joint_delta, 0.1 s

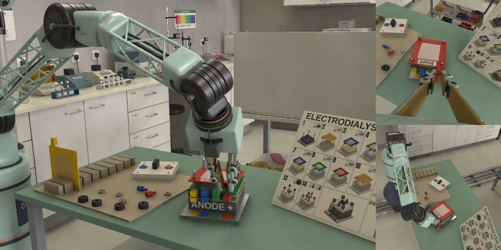R joints 32 56 55 30 84 -121, 924 -358 973, 7 53 -84, 99 -14 0, 16. Torso joints 36. Base. Camera 1005 -1465 1397, -15 96 -23, 99 15 -3

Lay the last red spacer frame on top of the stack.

R500504507501489495495 B500500500
